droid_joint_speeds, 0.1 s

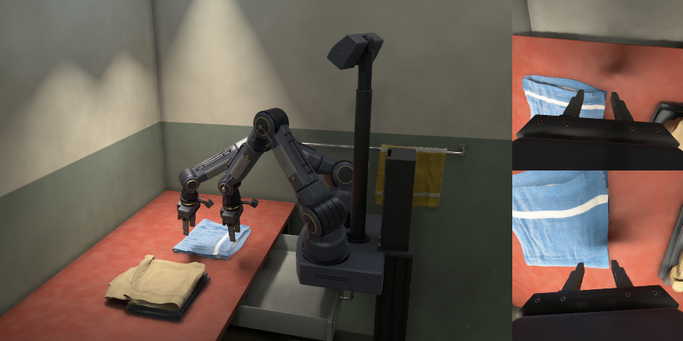R joints -25 71 -2 52 -33 65 40, 626 2 932, 14 -18 -97, 2 98 -17, 50. L joints -41 49 -25 104 17 35 9, 434 7 932, 0 -18 -98, 0 98 -18, 50. Torso joints 583. Base. Camera -155 1650 1768, 28 -91 -32, -96 -29 -2

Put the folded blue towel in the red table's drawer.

[0.00, -0.01, 0.00, 0.01, 0.00, 0.00, 0.01, 0.54, 0.00, -0.01, 0.00, 0.01, 0.00, 0.00, 0.00, 0.55, 0.000, 0.129, 0.033, 0.00]
